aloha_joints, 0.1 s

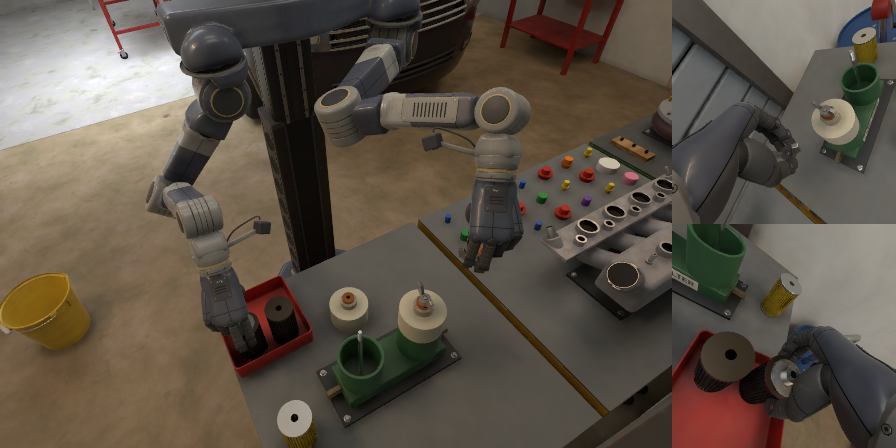R joints 94 39 -82 115 33 -78 16, 429 -352 936, 0 0 -100, 99 -17 0, 54, tips 14 10 125, 24 79 125, 6 79 126, -10 43 56, -22 41 51. L joints -49 85 72 77 -48 -87 -59, 598 34 1089, 0 0 -100, -80 60 0, 12, tips 16 -32 124, 24 -58 126, 7 -59 125, -10 -43 56, -22 -41 51. Torso joints 622. Base. Camera 880 -346 1622, -63 29 -72, 47 88 -6
[-0.851, 1.487, 1.264, 1.337, -0.844, -1.522, -1.034, 0.12, 0.016, -0.032, 0.124, 0.024, -0.058, 0.126, 0.007, -0.059, 0.125, -0.010, -0.043, 0.056, -0.022, -0.041, 0.051, 1.638, 0.679, -1.440, 2.015, 0.569, -1.365, 0.277, 0.56, 0.014, 0.010, 0.125, 0.024, 0.079, 0.125, 0.006, 0.079, 0.126, -0.010, 0.043, 0.056, -0.022, 0.041, 0.051, 0.622, 0.000, 0.000, 0.000]

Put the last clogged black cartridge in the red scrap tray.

[-0.851, 1.487, 1.264, 1.337, -0.843, -1.522, -1.035, 0.00, 0.017, -0.042, 0.121, 0.023, -0.055, 0.125, 0.006, -0.052, 0.122, -0.010, -0.042, 0.056, -0.022, -0.041, 0.051, 1.600, 0.731, -1.397, 2.034, 0.611, -1.404, 0.314, 0.63, 0.014, 0.006, 0.125, 0.024, 0.083, 0.125, 0.006, 0.083, 0.126, -0.010, 0.043, 0.055, -0.021, 0.041, 0.052, 0.623, 0.000, 0.000, 0.000]
